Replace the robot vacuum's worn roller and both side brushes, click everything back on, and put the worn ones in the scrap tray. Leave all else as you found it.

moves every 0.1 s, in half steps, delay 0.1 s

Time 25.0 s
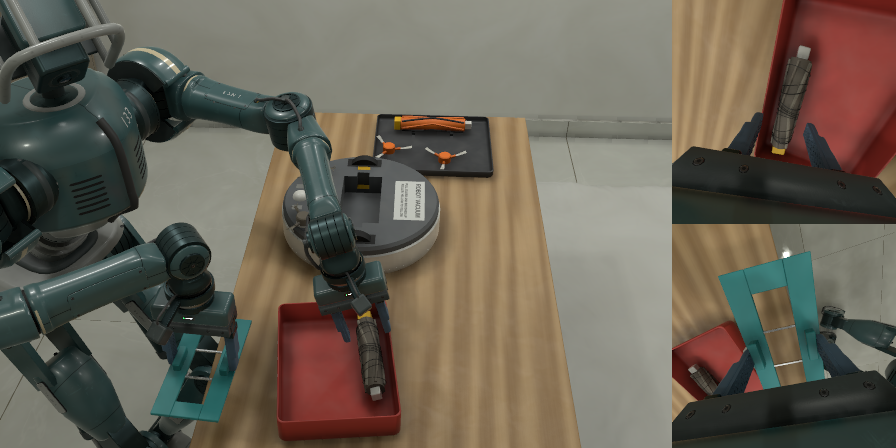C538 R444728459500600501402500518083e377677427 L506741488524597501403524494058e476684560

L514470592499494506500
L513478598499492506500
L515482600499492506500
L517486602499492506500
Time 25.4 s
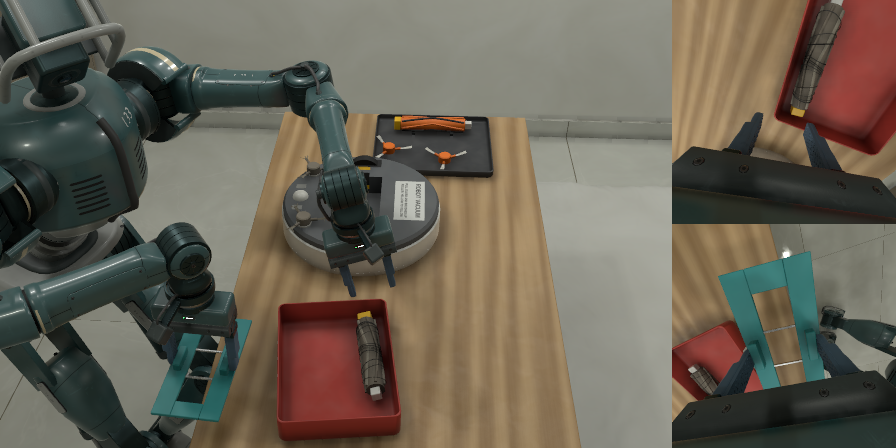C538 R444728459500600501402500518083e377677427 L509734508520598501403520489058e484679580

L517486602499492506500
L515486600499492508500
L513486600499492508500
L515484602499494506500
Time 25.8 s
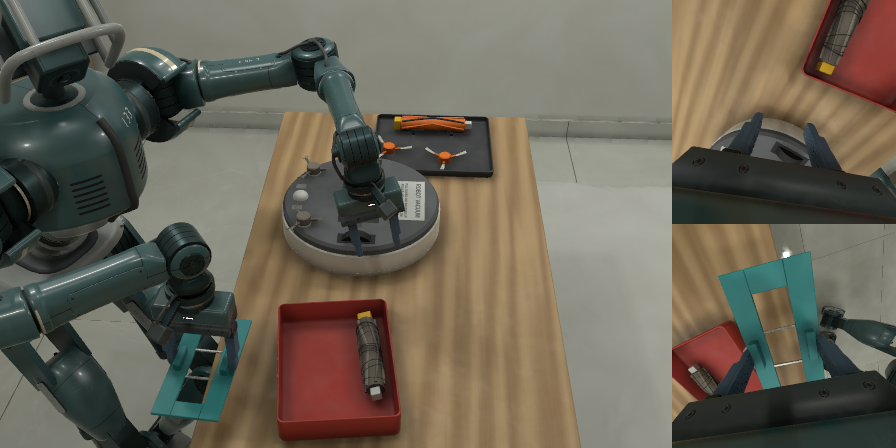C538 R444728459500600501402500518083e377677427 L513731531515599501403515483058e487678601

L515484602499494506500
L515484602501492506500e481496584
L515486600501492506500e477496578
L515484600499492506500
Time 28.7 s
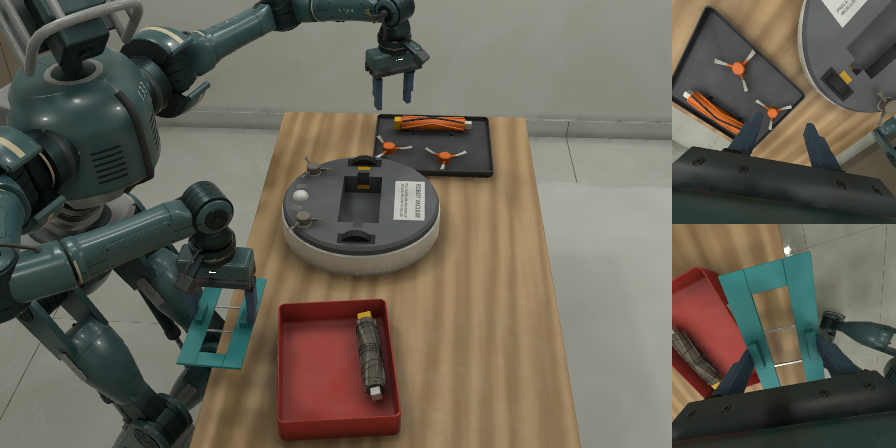C538 R450728485500600501401500515083e383677449 L525719636500600500408500461058e466682678

B486535506
B486533506
B487531506
B489528506
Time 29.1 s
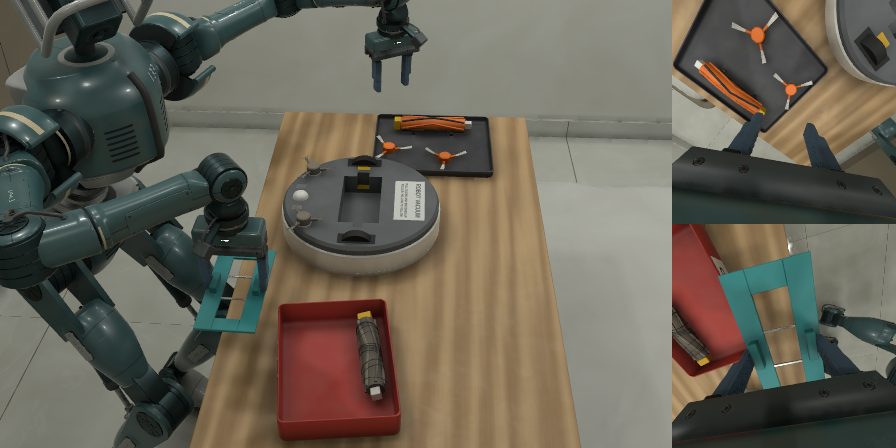C538 R453728503500600500401500513083e387677466 L526719656500600500409500460058e466682696

B490525505
B492521504
B494516503
B496510502
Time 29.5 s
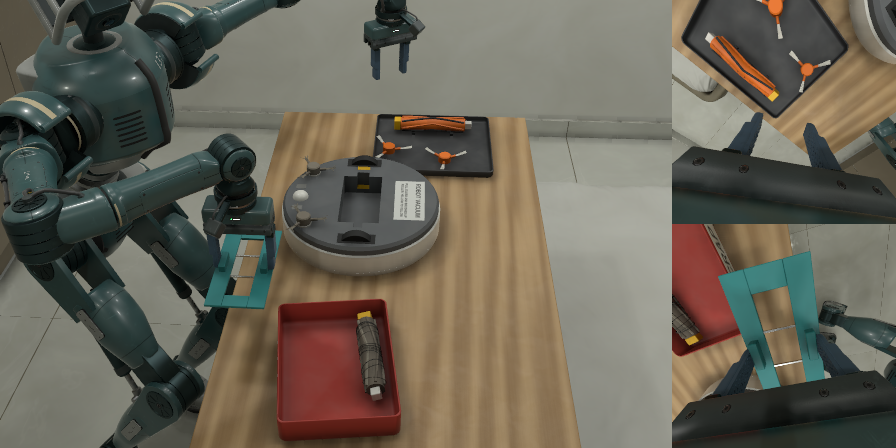C538 R455728516500600500401500511083e390677478 L526719669500600500409500458058e465682710

B498505501
hold
hold
hold
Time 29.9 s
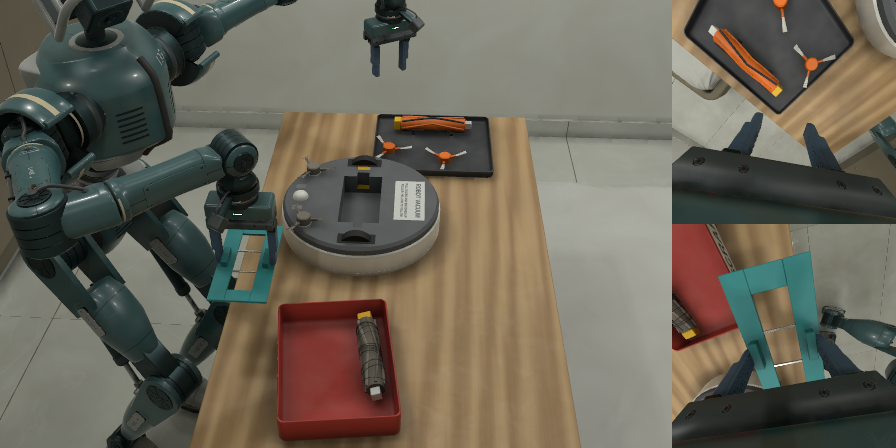C538 R455728518500600500401500511083e391677481 L526719671500600500409500458058e465682713

hold
L504504500500494500500
L510510499500488500500
L518518498500478500500
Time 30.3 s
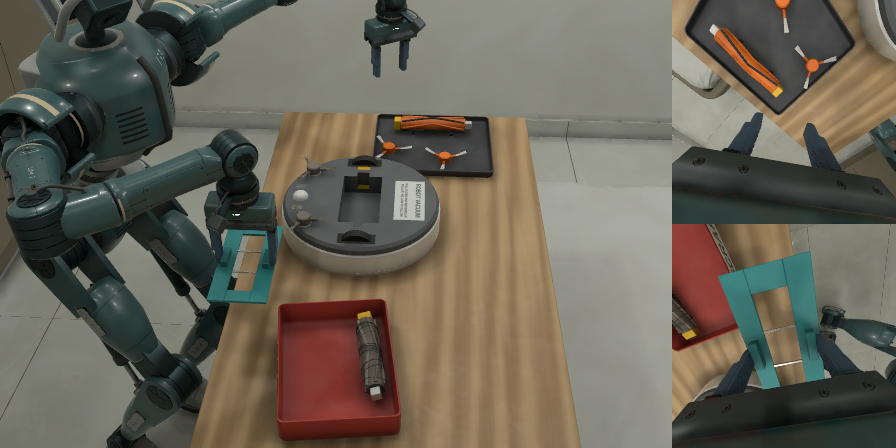C538 R455728518500600501401500511083e391677481 L526720671500600500411500455058e465682713

L524522499500470500500
L528526497500464500500
L530528497500462500500
L530528497502462500500
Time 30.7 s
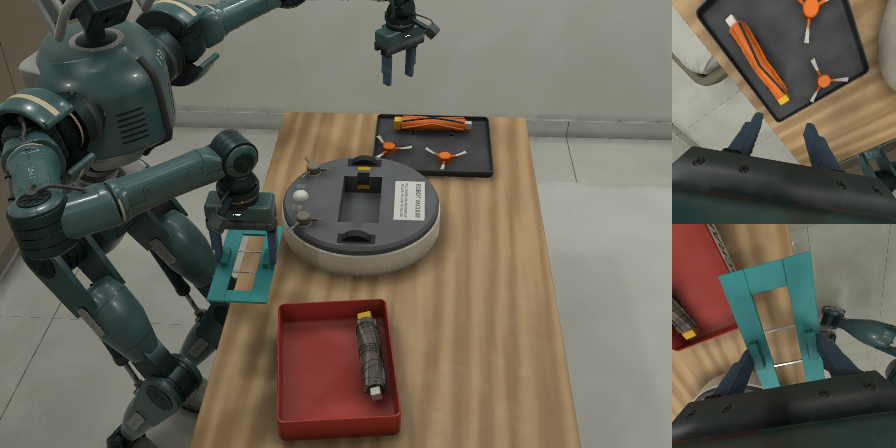C538 R455728518500600500401500511083e391677481 L532725671500600500424500435058e468682710

L530530499502462498500
L530528497500462498500
L530528497500462500500
L531528495500462500500
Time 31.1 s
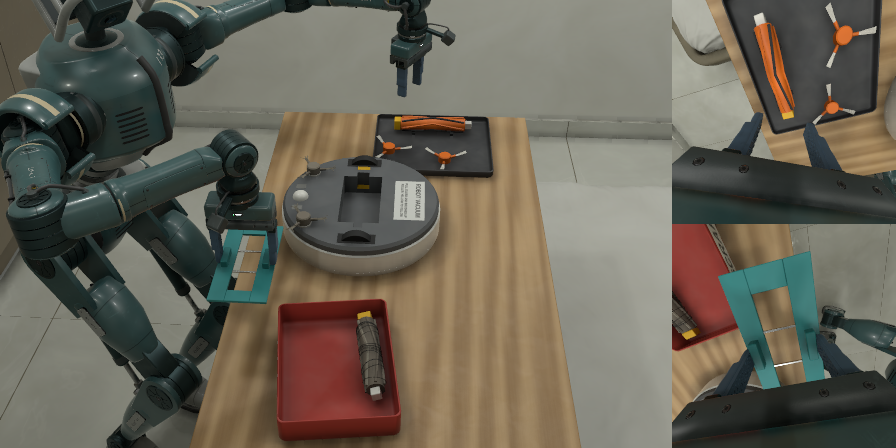C538 R455728518500600500401500511083e391677481 L539731670500600500446500416058e472683706

L530528497500464498500
L530528499500464498500
L530528497500462500500
L530526497500464500500
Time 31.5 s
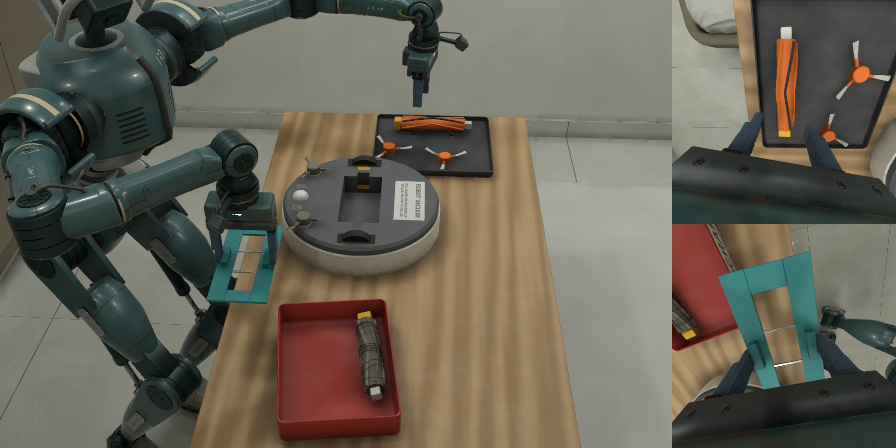C538 R455728518500600500401500511083e391677481 L546738670500600500472500404058e476685701

L526524497500468498500
L518518498500474498500
L512512499502484500500
hold
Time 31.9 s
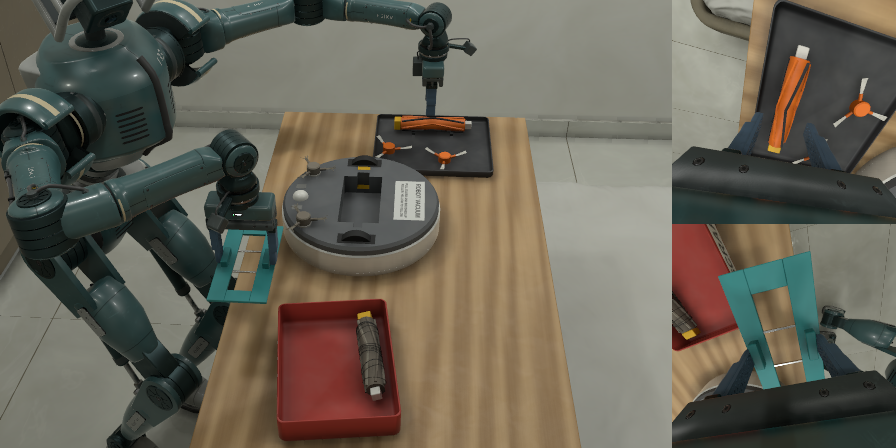C538 R455728518500600500401500511083e391677481 L551742669500600500494500400058e479687695

L502502500500498500500
L500500500
hold
hold
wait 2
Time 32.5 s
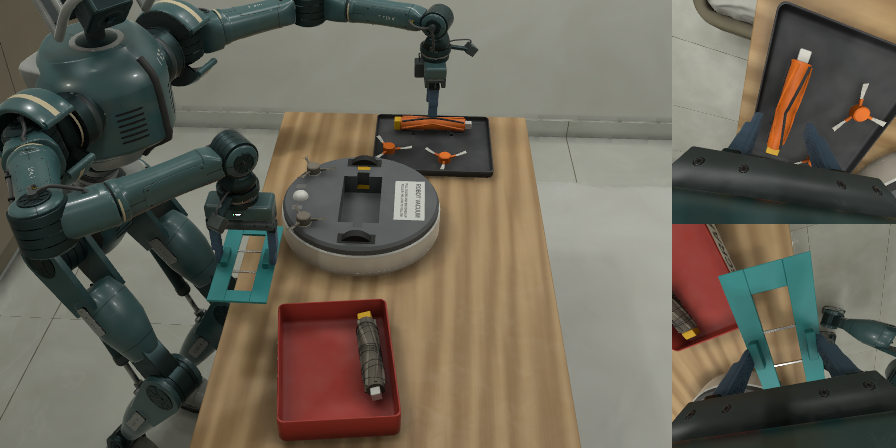C538 R455728518500600501401500511083e391677481 L551743669500600500496500400058e480687694

hold
hold
hold
L500500498
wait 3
L502510500496504500500
L504524498494506499500
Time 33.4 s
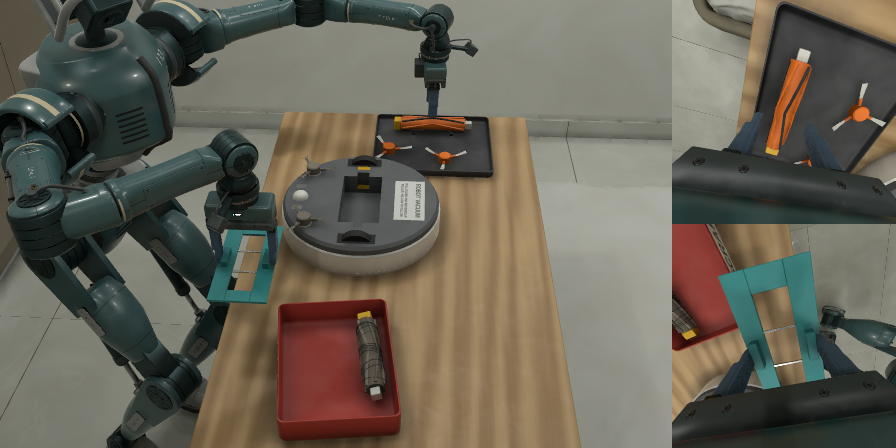C538 R455728518500600501401500511083e391677481 L551743669500600500496500400058e480687694

L506540497492508499500
L507550495490508499500
L502544498492506499500
L500532500
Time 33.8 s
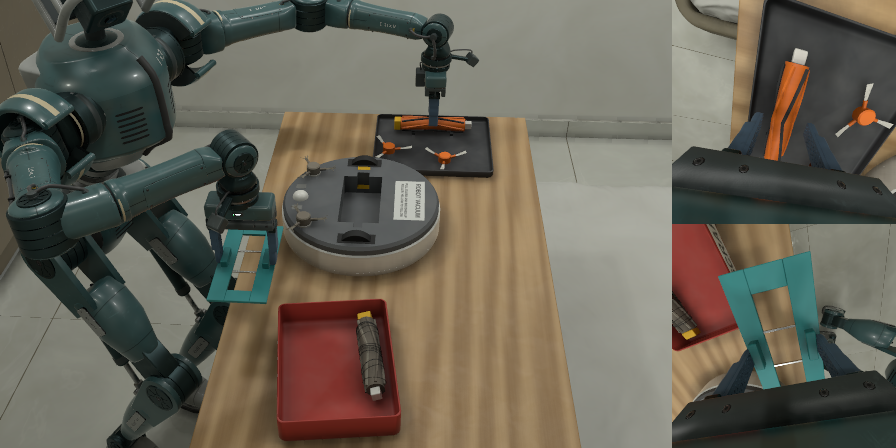C538 R455728518500600501401500511083e391677481 L552751668500600494490494401058e480691694

L500516500500500500500
hold
hold
hold
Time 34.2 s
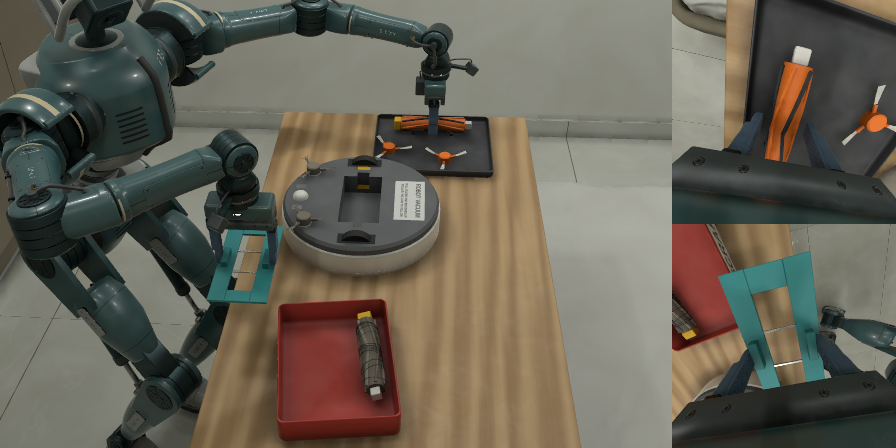C538 R455728518500600501401500511083e391677481 L552755668500600493489493401058e480692693

L500498500500500500460
L500500500500500500460
L500500500500500500460
L500500500500500500460
L500500500500500500462
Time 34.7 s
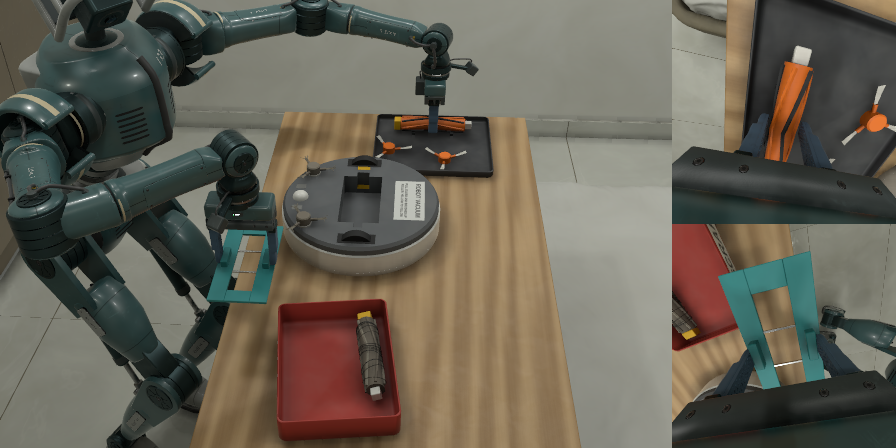C538 R455728518500600501401500511083e391677481 L552755668500600493489493401038e480692693

hold
L500492500
L500478500
L500456498e500476504
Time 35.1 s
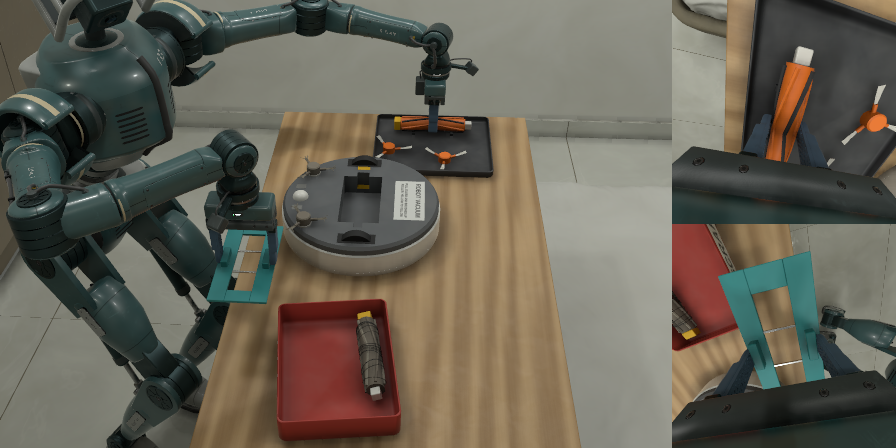C538 R456728518500600501401500511083e391677481 L552754668500600493489493401036e480692693

L498434496500502500500
L492422485500508500500
L483420468500516500500
L475432451500524500500
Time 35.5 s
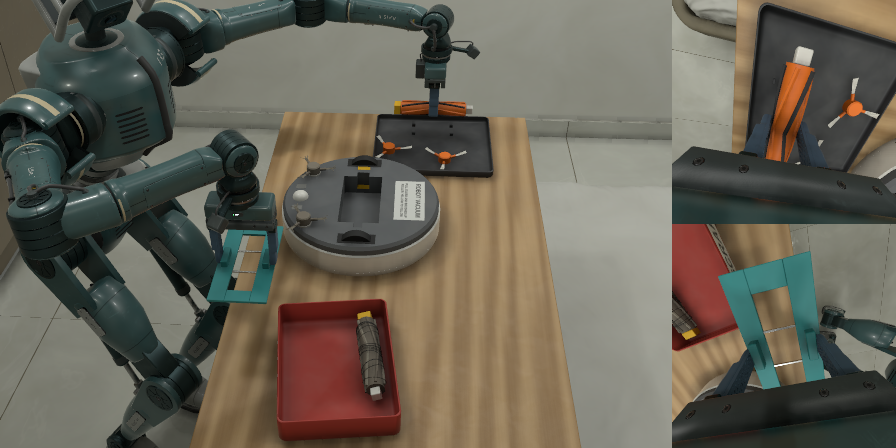C538 R455728518500600501401500511083e391677481 L552742666500600493486493401036e480686694

L468452438502530500500
L463472432502534498500
L464486428500536498500
L463492430500536500500
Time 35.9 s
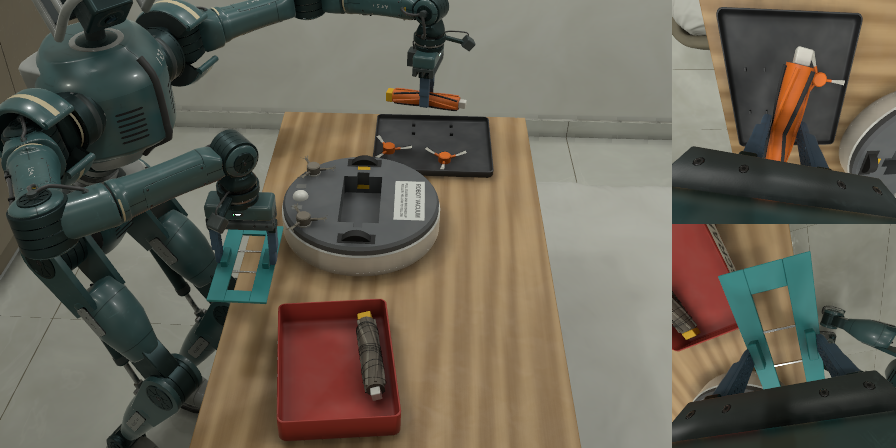C538 R456728518500600501401500511083e391677481 L545730654500600495465495406036e480683694

L462492427500536500500
L462492427500536498500
L463490430500536498500
L463490430500536500500e511486473
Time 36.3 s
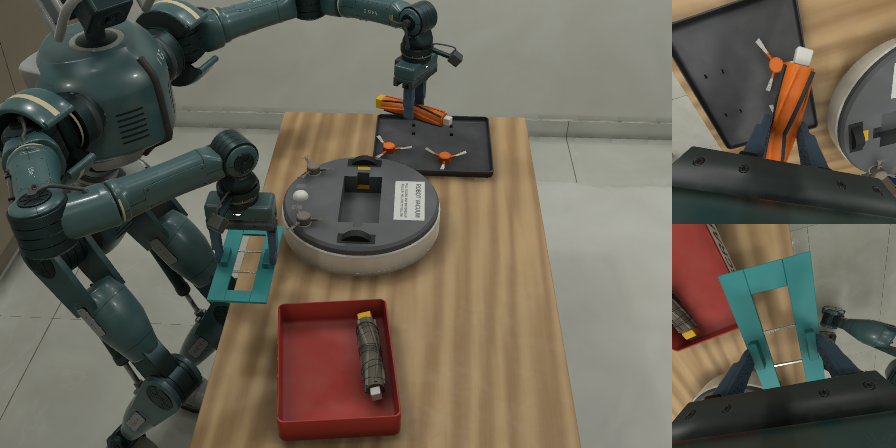C538 R456728518500600500401500511083e391677481 L536729638500600495441496420036e481682691

L463492430502536500500
L463492430502536498500
L463492430500536498500
L463492430500534500500
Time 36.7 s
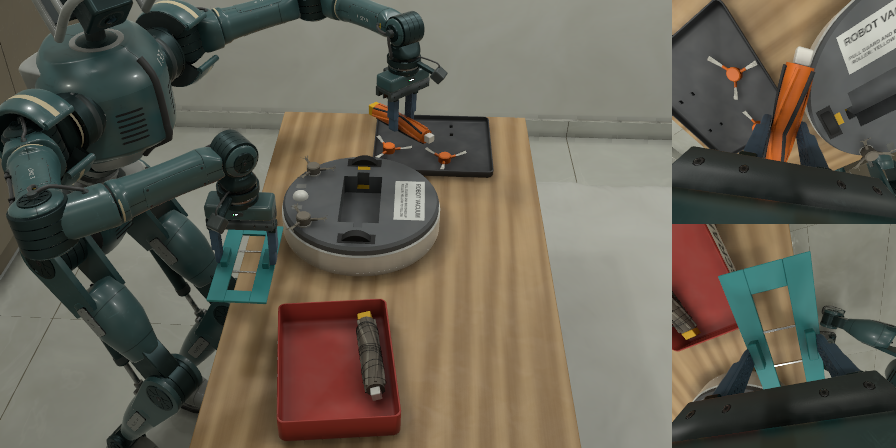C538 R455728518500600500401500511083e391677481 L528727622499600497421498439036e484680685

L464492428500536500500
L464490428500536498500
L463490430500536498500
L463492430500536498500
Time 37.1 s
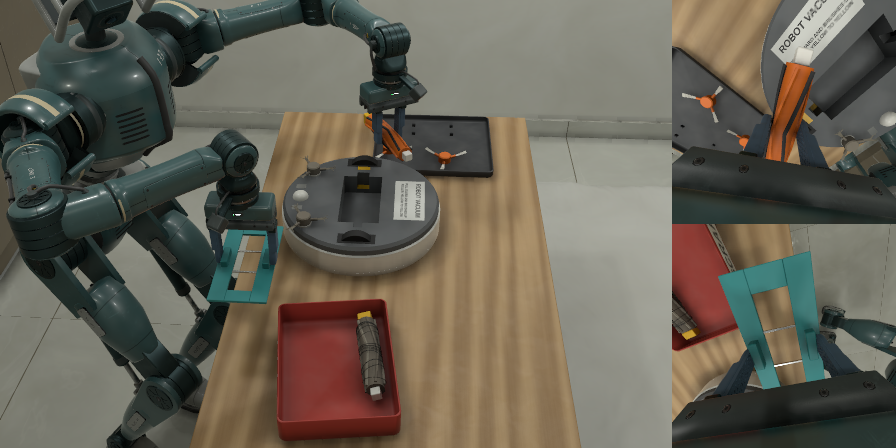C538 R456728518500600500401500511083e391677481 L520725607500600498407499463036e487679675

L463492430502534498500
L463496430502534498500
L463504430500536498500
L468520438500532500500
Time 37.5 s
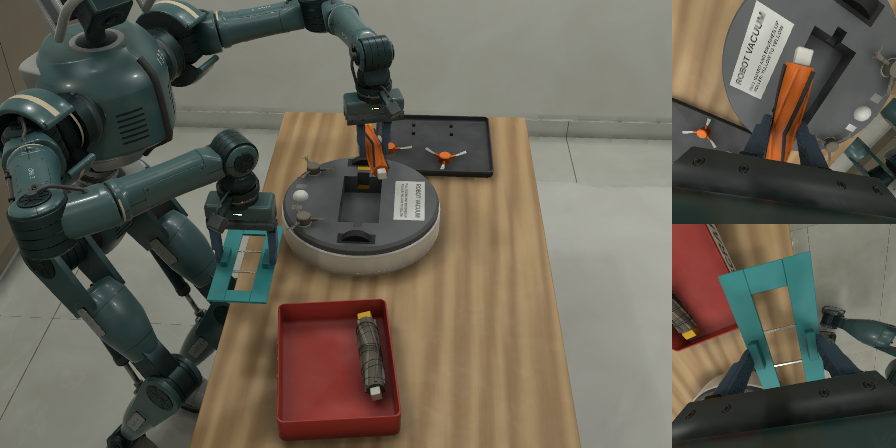C538 R455728518500600500401500511083e391677481 L512724591501600499401501489036e488677663

L475540451500524500500
L485548470500516500500
L493540487
L498526496500502500500
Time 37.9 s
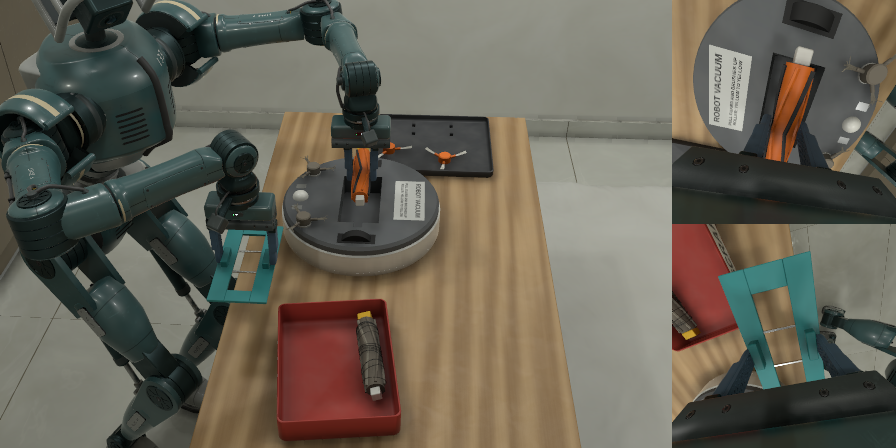C538 R456728518500600501401500511083e391677481 L506731580501600500400501509036e489681654

hold
L500502502
hold
hold
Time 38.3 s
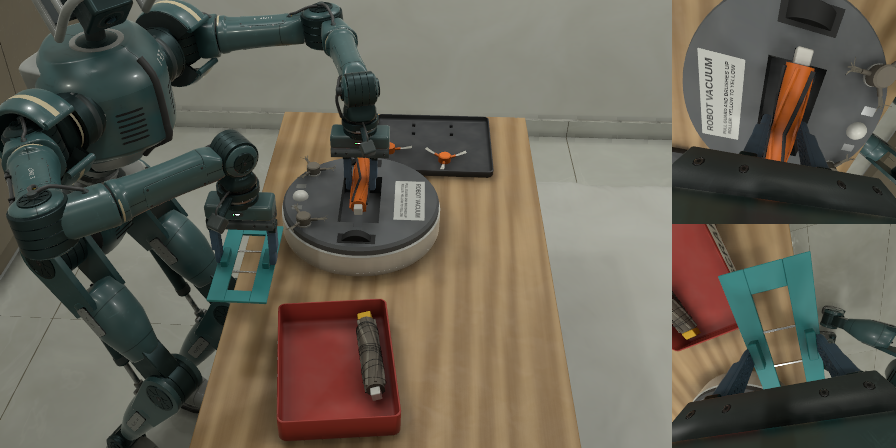C538 R455728518500600501401500511083e391677481 L506734580501600500400501510036e489682654

hold
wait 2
L498504496502500504500
L499510494505502509500
L498512496503502508500e500500486
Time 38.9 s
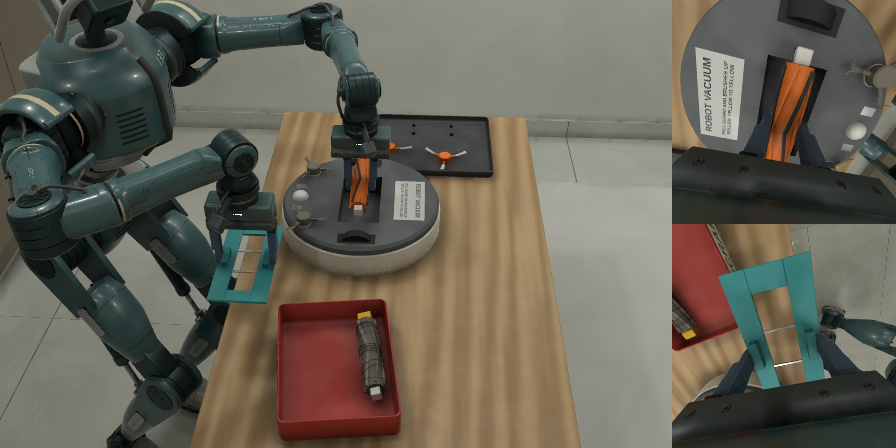C538 R455728518500600500401500511083e391677481 L506735579499600501400499510036e489682653

L500512500
L502514500
L500516500
L500514500
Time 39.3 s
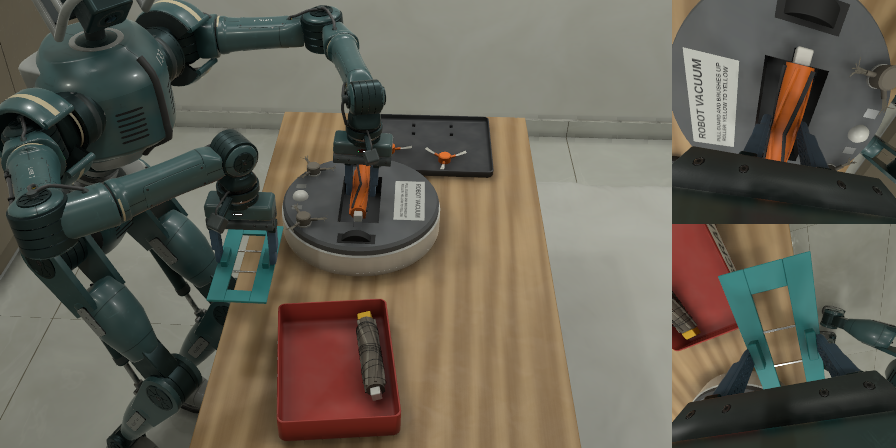C538 R455728518500600500401500511083e391677481 L506738579496600502401496510036e489683652

L500512500
L500510500
L498506500
L496504502500500500500
